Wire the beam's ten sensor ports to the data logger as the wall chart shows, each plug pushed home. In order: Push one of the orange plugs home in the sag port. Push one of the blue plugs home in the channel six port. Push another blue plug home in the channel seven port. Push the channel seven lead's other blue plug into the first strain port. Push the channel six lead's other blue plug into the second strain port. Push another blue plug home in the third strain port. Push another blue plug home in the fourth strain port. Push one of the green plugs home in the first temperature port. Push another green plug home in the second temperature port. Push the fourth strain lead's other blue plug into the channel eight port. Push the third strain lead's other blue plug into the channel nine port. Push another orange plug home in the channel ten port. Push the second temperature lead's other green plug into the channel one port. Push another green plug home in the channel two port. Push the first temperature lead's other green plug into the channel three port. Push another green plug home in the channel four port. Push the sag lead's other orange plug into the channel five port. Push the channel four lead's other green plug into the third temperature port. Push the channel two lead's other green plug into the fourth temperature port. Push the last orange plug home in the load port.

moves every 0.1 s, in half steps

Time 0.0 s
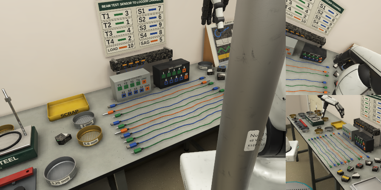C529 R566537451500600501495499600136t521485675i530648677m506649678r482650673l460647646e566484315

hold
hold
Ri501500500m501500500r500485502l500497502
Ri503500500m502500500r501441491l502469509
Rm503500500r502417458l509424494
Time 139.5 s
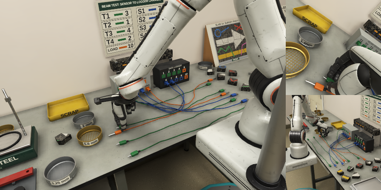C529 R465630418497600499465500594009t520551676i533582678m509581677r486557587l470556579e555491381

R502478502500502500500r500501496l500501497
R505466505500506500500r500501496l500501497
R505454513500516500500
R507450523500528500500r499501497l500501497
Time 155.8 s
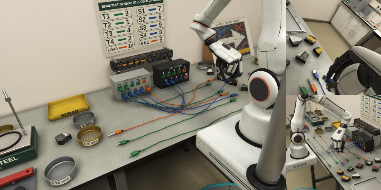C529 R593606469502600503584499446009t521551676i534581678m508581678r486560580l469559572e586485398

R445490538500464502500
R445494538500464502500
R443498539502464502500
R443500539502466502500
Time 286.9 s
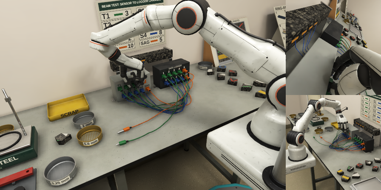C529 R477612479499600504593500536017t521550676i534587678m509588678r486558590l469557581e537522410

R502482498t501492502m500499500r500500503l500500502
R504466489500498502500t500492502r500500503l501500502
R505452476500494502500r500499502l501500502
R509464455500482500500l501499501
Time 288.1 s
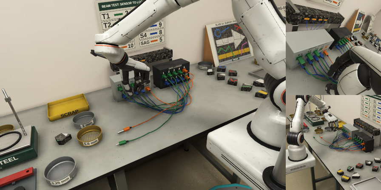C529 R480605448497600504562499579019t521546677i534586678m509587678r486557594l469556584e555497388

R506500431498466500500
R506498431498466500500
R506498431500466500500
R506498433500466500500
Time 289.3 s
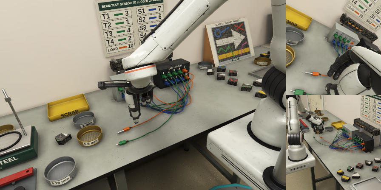C529 R483612404496600500486499599019t521546677i534586678m509587678r486557594l469556584e578485373

R506530450498468500500
R504522462498476500500
R503516475498484500500
R501508487
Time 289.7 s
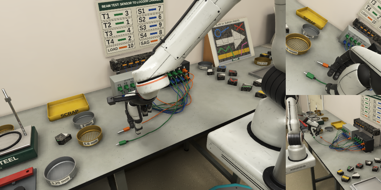C529 R483617395497600500467499595019t521546677i534586678m509587678r486557594l469556584e579485372

R503502497498498500500
hold
hold
hold
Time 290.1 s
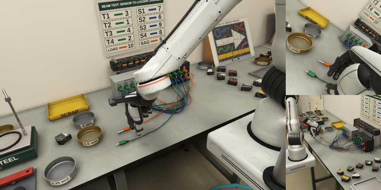C529 R484618395497600499466500594019t521546677i534586678m509587678r486557594l469556584e580485372

hold
R500498502
R498500502
hold
hold
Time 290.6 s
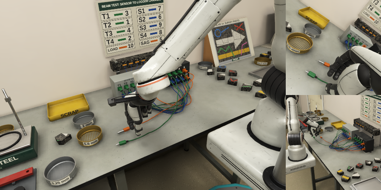C529 R483618395497600499467500594019t521546677i534586678m509587678r486557594l469556584e579485372

R502498502
hold
R496502499
R481508496
R466516493500498500500
R455522491
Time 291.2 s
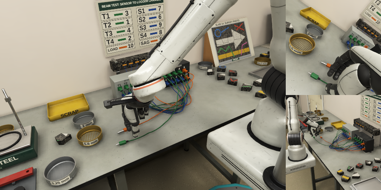C529 R479620394497600499466500594019t521546677i534586678m509587678r486557594l469556584e574487371

R453524490500498502500
R459522490500498502500
R472520494500498502500
R483520497500498502500
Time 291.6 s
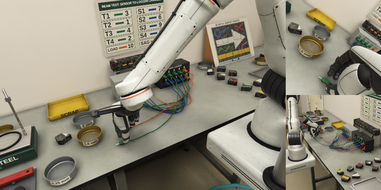C529 R470625392497600499465500594019t521546677i534586678m509587678r486557594l469556584e564490370

R491520498
R500522498
R502516500
hold
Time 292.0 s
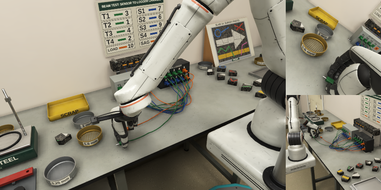C529 R469629392496600499464500593019t521546677i534586678m509587678r486557594l469556584e561492370

R502502502
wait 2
Rt500506500i500495500m500495500
hold
Rt500507500i500494500m500495500
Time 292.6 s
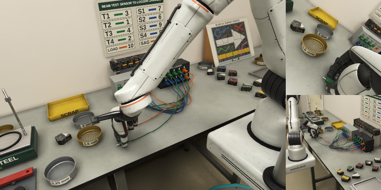C529 R469629392496600499464500593014t521548677i534583678m509583678r486557594l469556584e561492370

Rt500502499m500499500
Rt502513496i499495498m500495497r500500498l501500499
Rt503524492i498490496m499490495r500500496l501501496
Rt504533487i497487494m499486493r500500496
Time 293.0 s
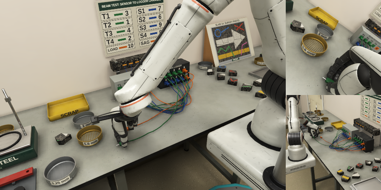C529 R469629392496600499464500593010t521550677i534581678m509581678r486557592l470556582e561492370

Rt504531488r500500496l501501496
R502500502i497486495r500500496l501501497
R502494502t503530489r500501496l501501497
R502484502r500501496l500501497
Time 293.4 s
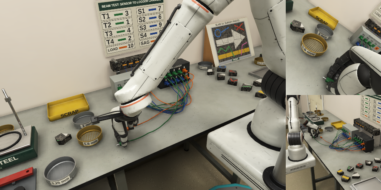C529 R469629392496600499464500593009t521551677i533581678m509582678r486557586l470558578e561492370

R503470503500502500500
R507456513500510500500i497485494r500501496l500501497
R511442530500522500500
R514436546500530500500r500501497l500501497
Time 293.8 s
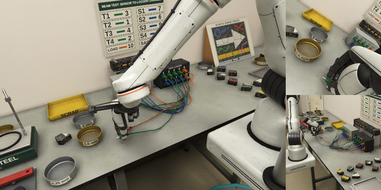C529 R470620395496600499472500596009t521551677i533581678m509582678r486558582l469559574e566490371

R516440554500536500500r499502498
R518450555500538498500
R519460559500538498500
R520468563502536500500r500502499
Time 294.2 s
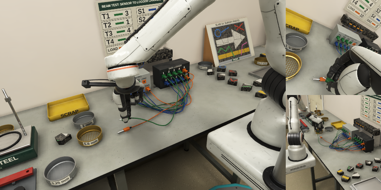C529 R473609407496600500499500600009t521551677i533581678m509581678r486560580l469560572e569489374

R521476569502538500500
R523484569502538498500
R521492571500536498500
R522496573500536500500
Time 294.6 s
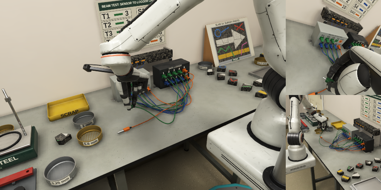C529 R477605423496600501527501596009t521551677i533581678m509581678r486561579l469560572e565490378

R524498577502538500500
R524498577502538500500
R524500577502538500500
R524500575502538500500
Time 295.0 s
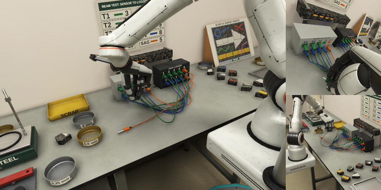C529 R482605439496600502554501584009t521551677i533581678m509581678r486561579l469560572e560493384

R522498575502536500500
R522496575502536500500
R524498575502536500500
R524498575502538500500
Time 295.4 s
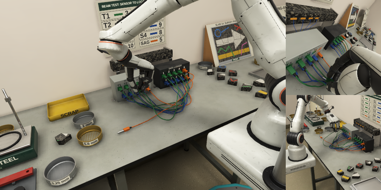C529 R486605456497600503575501566009t521551677i533581678m509581678r486561579l469560572e555498393

R522498573500536500500
R518502568500532500500
R513512561502526500500
R506522548502518500500
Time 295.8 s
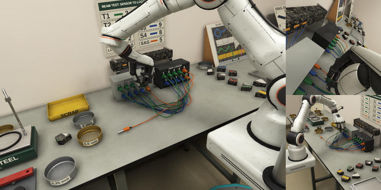C529 R490606472498600503589501545009t521551677i533581678m509581678r486561579l469560572e549506403

R501528533
R498522519502502500500
R499510506
hold
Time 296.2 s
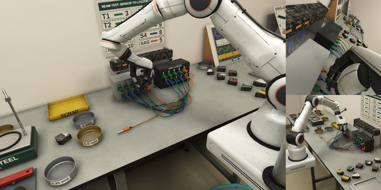C529 R489611477499600504591500542009t521551677i533581678m509581678r486561579l469560572e546510407

hold
hold
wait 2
R503498497
hold
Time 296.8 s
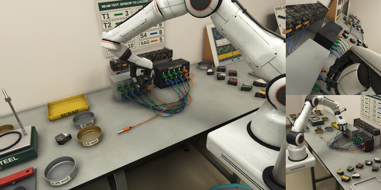C529 R489611476498600504591500542009t521551677i533581678m509581678r486561579l469560572e546510406

hold
hold
R500496508498494500500
R495496515498488500500
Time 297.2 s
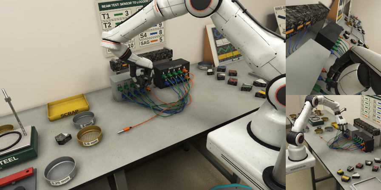C529 R489611477498600503589500545009t521551677i533581678m509581678r486561579l469560572e546510406

R494498518
R495498513
R496498511
R498498509
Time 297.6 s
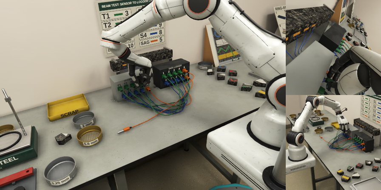C529 R487611480498600503588500547009t521551677i533581678m509581678r486561579l469560572e545512408

R498498509
R499498506
R499498506500502500500
R497498507500506500500
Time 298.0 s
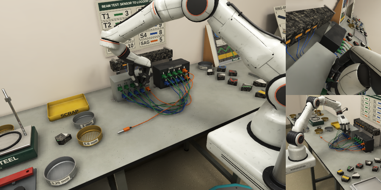C529 R486611482499600503589500545009t520551677i533581678m509582678r486561579l469560572e544513409

R497498507500508502500
R498498509502510502500
hold
R501500504500502500500
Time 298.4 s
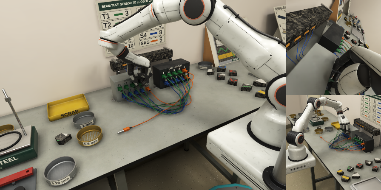C529 R486611483498600504591500540009t520551677i533580678m509582678r486561579l469560572e543516410

R500498502
hold
Rt503523492i499489496m499489495
Rt501508498i500496499m500496499
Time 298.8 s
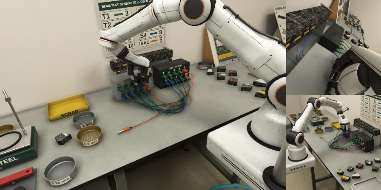C529 R486611483498600504592500540009t520551677i533581678m509582678r486561579l469560572e543516410

Rt500499500i500501500m500501500
Rt500499500i499501500m500501500
Rt500498500i499502500m500502500
Ri500502500
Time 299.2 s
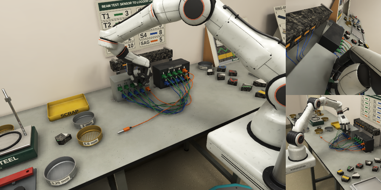C529 R486611483498600504592500540013t519549677i532583678m509584678r486561579l469560572e543516410

Rt501498500m500501499
R502498502t501497500i501502500
R502498500
R507502492500504502500t501496500
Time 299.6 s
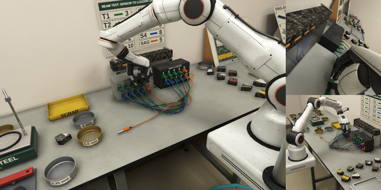C529 R486611483498600504592500540014t520549676i533584678m509585677r486561579l469560572e543516410

R509508484500508502500t501496501
R507506484500508502500t500496501
Rm500499500r501500500l499500500
Rt498495501i500499500
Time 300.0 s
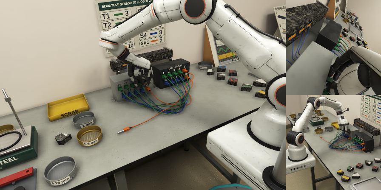C529 R486612481497600505593501536014t522549676i533585678m509584677r487561579l468559572e543515410

Rt498494501
Rt499498501i500497500m500498501r499496515l502496513
Rt499502501i500495500m500496501
Ri500495500m500495500
Rt499497500i500500499m500494499
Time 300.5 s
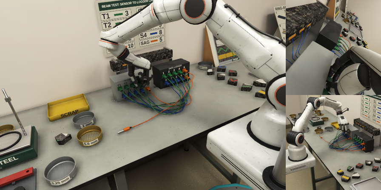C529 R486612481497600505593501536010t522550677i534582679m509581678r486557594l470555585e543515410

Rt499501499i500497499m500499499
Rt500512496i499492497m499494497r500500498l501500498
Rt501523493i498486496m499490495r500500496l501500496
Rt502530489i496483494m499486493r500500496
